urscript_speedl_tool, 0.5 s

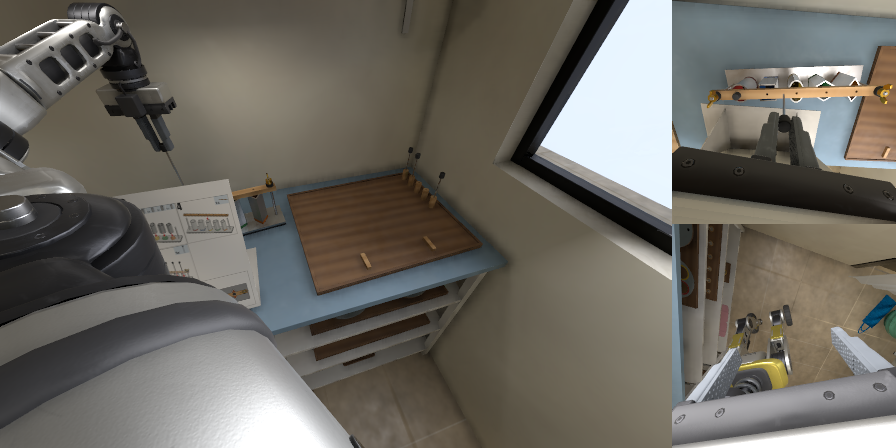R 292 134 -70, 0 100 0, 73 0 -68, 110. L -396 247 523, -1 100 0, 99 1 14, 14. Base. Head 43 44. Camera 541, 0 69 72, 100 0 0

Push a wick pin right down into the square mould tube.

speedl(in_tool([0.000, 0.000, 0.000, 0.00, 0.00, 0.00]), a=5) # right
rq_move(0) # right
speedl(in_tool([-0.038, -0.066, 0.038, -0.02, 0.03, 0.00]), a=5) # left
rq_move(240) # left
set_base([0.000, 0.000, 0.000])
set_head([0.00, 0.00])
